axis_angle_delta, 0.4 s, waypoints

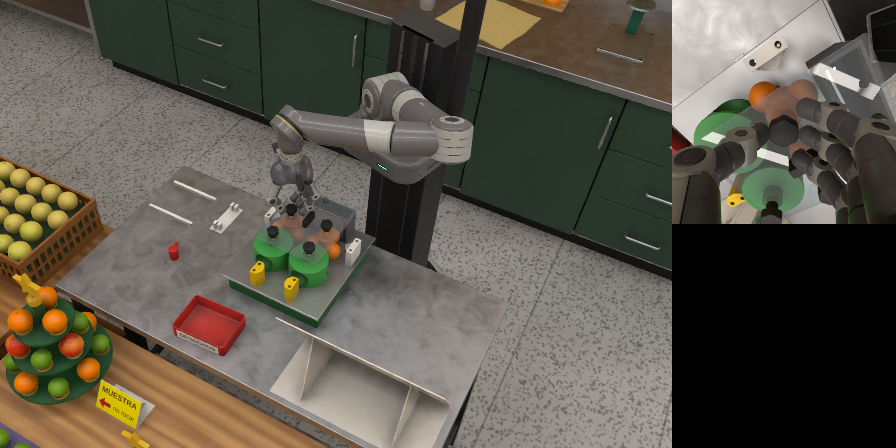R 432 -8 207, 0 -1 -100, -94 35 0, 29, tips 0 -27 176, 30 20 177, 0 25 178, -30 20 177. Base. Camera 1385 1007 1572, -52 -46 -72, -69 72 4

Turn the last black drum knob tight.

position: 0.0 0.0 0.4; rotation: 0.00 0.00 1.00 50.7; gripper: 4.1; thumb: 0.0 -0.7 0.0; index: 0.0 1.0 0.0; middle: 0.0 0.5 0.0; ring: 0.0 0.9 0.1
base: 0.0 0.0 0.0
